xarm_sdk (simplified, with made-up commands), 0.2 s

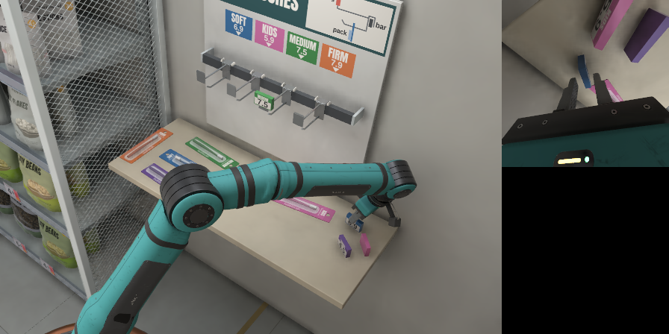R 874 -141 48, -4 37 -93, -100 -10 0, 30. Camera -11 -777 1111, 46 60 -65, 82 -58 4
arm.set_servo_cartesian([873.6, -140.8, 47.5, -179.9, 22.1, -84.3])
arm.set_gripper_position(228)

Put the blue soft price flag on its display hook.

arm.set_servo_cartesian([872.5, -136.6, 32.5, -179.9, 22.1, -84.3])
